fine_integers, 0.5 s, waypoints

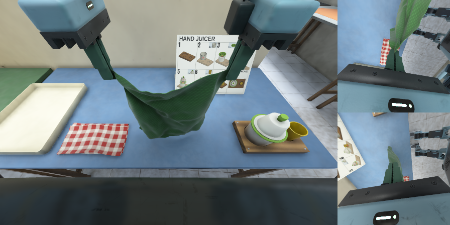R 404 -138 347, -1 -1 -100, -100 1 1, 2. L 404 134 349, 0 -1 -100, -100 0 0, 2. Base. Head 0 54. Camera 189 0 495, 59 0 -81, 0 -100 0
40422,-13788,34665,22043,-22262,5,164,40370,13447,34863,22216,-22132,58,183,0,0,0,11,9417

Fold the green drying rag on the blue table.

40434,-14785,34627,22034,-22273,0,0,40396,14428,34897,22227,-22122,60,34,3,-7,0,-13,9414
